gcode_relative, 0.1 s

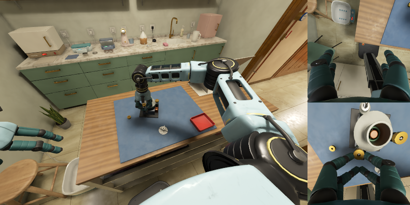R 504 -178 119, 0 0 -100, -40 -92 0, 17, tips 18 -16 130, 19 17 131, -19 7 127, -19 -5 127. L 351 213 296, 0 0 -100, 0 -100 0, 112, tips 19 66 131, 19 -66 131, -19 -66 131, -19 66 131. Base. Head -28 47. Camera 122 -38 585, 60 -33 -73, -47 -88 0

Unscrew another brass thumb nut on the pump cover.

T1 G91 G1 X0.0 Y-0.5 Z0.1 A-0.2 B0.1 C1.1 S2.2
